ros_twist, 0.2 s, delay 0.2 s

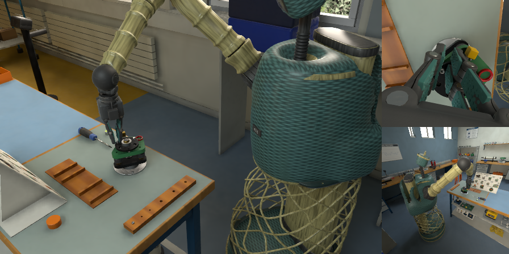R 704 -148 119, 1 0 -100, -100 -5 -1, 13. Base. Camera 791 949 805, -28 -80 -53, -94 35 -3

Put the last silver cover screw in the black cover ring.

twist: {linear: {x: -0.002, y: 0.009, z: 0.123}, angular: {x: 0.00, y: 0.00, z: 0.04}}
gripper: {position: 0.024}
cmd_vel: {linear: {x: 0.000, y: 0.000}, angular: {z: 0.00}}
